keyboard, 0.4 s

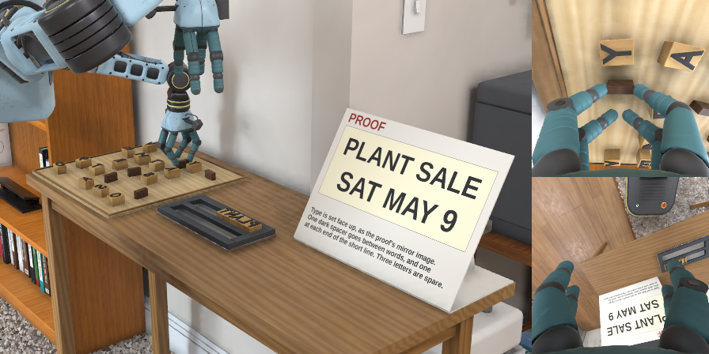R -112 310 1336, 0 100 0, -30 0 95, 112, tips 19 -66 131, 19 66 131, -19 66 131, -19 -66 131. L -232 702 2090, -4 100 5, -74 0 -68, 29, tips 18 22 130, 19 -23 131, -19 -11 127, -19 11 127. Base. Camera 736, 0 34 94, 100 0 0

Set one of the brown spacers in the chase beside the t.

L> d3 r34 s11 x15 thumb 0 6 2 index 0 -8 3 middle 0 -7 2 ring 0 7 2
